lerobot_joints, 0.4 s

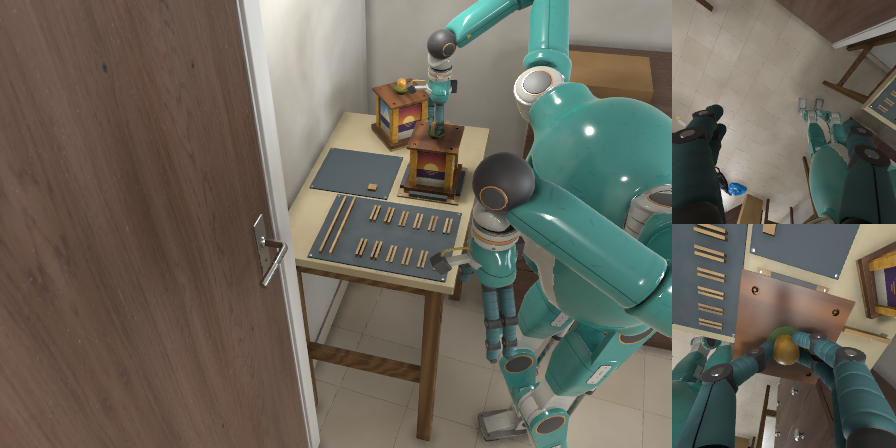R joints 76 140 -82 137 -73 66 -68, 203 -468 192, 0 0 -100, -17 -99 0, 18, tips 0 -17 146, 12 16 146, -12 19 146. L joints 110 90 -61 98 -65 115 -49, 398 351 417, 0 -1 -100, 0 -100 1, 126, tips 0 75 145, 12 -74 147, -12 -74 147. Torso joints 466. Base. Camera 671 896 1111, -10 -74 -66, -98 17 -5
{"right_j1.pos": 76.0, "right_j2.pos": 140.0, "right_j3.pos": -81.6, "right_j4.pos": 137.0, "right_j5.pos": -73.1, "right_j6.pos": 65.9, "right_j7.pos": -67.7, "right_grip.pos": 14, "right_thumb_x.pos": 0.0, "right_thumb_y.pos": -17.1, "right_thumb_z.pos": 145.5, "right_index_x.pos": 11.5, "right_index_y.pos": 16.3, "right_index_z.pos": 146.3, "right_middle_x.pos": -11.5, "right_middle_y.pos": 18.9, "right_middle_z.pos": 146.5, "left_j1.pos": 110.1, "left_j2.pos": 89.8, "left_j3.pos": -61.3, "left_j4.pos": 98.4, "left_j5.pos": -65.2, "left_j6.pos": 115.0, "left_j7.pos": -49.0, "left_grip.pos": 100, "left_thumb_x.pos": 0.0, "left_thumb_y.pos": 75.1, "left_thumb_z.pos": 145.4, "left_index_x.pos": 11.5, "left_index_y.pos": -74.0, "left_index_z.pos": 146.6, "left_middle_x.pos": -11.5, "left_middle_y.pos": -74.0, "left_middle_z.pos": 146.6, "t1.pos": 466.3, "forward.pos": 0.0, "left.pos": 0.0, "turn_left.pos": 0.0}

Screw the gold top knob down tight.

{"right_j1.pos": 70.3, "right_j2.pos": 140.5, "right_j3.pos": -78.0, "right_j4.pos": 136.7, "right_j5.pos": -71.4, "right_j6.pos": 63.1, "right_j7.pos": -18.1, "right_grip.pos": 2, "right_thumb_x.pos": 0.0, "right_thumb_y.pos": -8.6, "right_thumb_z.pos": 142.5, "right_index_x.pos": 11.5, "right_index_y.pos": 10.1, "right_index_z.pos": 144.3, "right_middle_x.pos": -11.5, "right_middle_y.pos": 11.8, "right_middle_z.pos": 144.5, "left_j1.pos": 110.0, "left_j2.pos": 89.9, "left_j3.pos": -61.3, "left_j4.pos": 98.4, "left_j5.pos": -65.2, "left_j6.pos": 114.9, "left_j7.pos": -49.0, "left_grip.pos": 100, "left_thumb_x.pos": 0.0, "left_thumb_y.pos": 75.1, "left_thumb_z.pos": 145.4, "left_index_x.pos": 11.5, "left_index_y.pos": -74.0, "left_index_z.pos": 146.6, "left_middle_x.pos": -11.5, "left_middle_y.pos": -74.0, "left_middle_z.pos": 146.6, "t1.pos": 466.3, "forward.pos": 0.0, "left.pos": 0.1, "turn_left.pos": 0.0}
